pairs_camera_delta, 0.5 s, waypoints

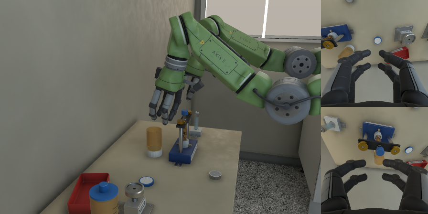R 79 -37 1072, -34 88 33, -11 31 -95, 33, tips 18 -25 131, 18 25 131, -18 25 131, -18 -25 131. L 6 26 867, -22 89 40, -43 28 -86, 18, tips 18 17 146, 18 -17 146, -18 -17 146, -18 17 147. Base. Camera 519, 0 -95 -31

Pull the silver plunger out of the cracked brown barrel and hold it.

R: position x=-4 y=+2 z=-1 rotation rx=+0.0 ry=+0.0 rz=-0.2 grip=+1 thumb thumb_x=+0 thumb_y=+0 thumb_z=+0 index index_x=+0 index_y=+0 index_z=+0 middle middle_x=+0 middle_y=+0 middle_z=+0 ring ring_x=+0 ring_y=+0 ring_z=+0 | L: position x=-4 y=+2 z=-1 rotation rx=+0.1 ry=+0.0 rz=-0.2 grip=+1 thumb thumb_x=+0 thumb_y=+0 thumb_z=+0 index index_x=+0 index_y=-1 index_z=+1 middle middle_x=+0 middle_y=-1 middle_z=+1 ring ring_x=+0 ring_y=+1 ring_z=+0 | base forward=+0 left=+0 turn_left=+0.0
